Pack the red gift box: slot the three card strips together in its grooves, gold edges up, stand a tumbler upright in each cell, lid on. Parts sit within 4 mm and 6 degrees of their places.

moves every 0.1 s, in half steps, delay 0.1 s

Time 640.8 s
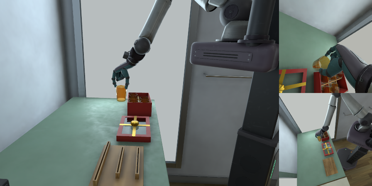C516 R483562483501600502413500550034t515513624i515579625m507545562r490542556l478542551e546432486

R576498613500516500500
R577498615500518500500
R577498615500518500500
R577498615502518499500e573502537
R574500611502518499500e570508536
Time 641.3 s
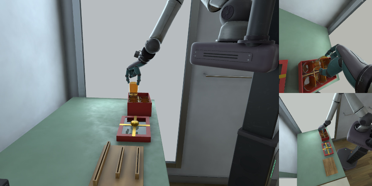C516 R497562505501600501420500560034t515513624i515579625m507545562r490542556l478542551e561431494

R571504606502518499500e565512532
R560508588500514500500e549514526
R544510567501510502500e536516520
R526508538
R513504518
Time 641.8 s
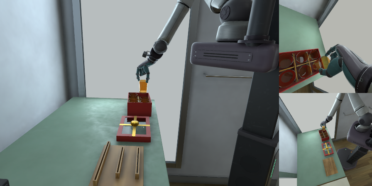C516 R509563525501600502426500568034t515513624i515579625m507545562r490542556l478542551e572434500

hold
R502498499
hold
hold
hold
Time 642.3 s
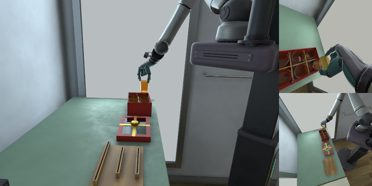C516 R510564526501600502427499568034t515513624i515579625m507545562r490542556l478542551e572434500

R501498497
hold
hold
R498518497
R496540498
